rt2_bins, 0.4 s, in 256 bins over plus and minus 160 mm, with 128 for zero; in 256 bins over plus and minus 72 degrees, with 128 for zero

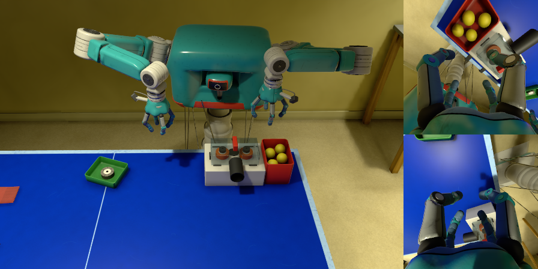R 421 -207 972, 1 0 -100, -46 89 -1, 43, tips 0 -28 123, 29 0 123, 0 28 123, -29 0 123. L 366 176 1006, 0 0 -100, 100 8 0, 76, tips 0 45 123, 44 0 123, 0 -45 123, -45 0 123. Base. Camera 1377 7 1773, -75 -5 -65, -7 100 0

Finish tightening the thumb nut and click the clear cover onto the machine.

1 128 128 128 128 128 128 167 128 128 128 128 128 128 128 128 128 128 128 128 128 128 128 128 128 128 101 128 128 128 128 128 128 128 128 128 128 128 128 128 128 128
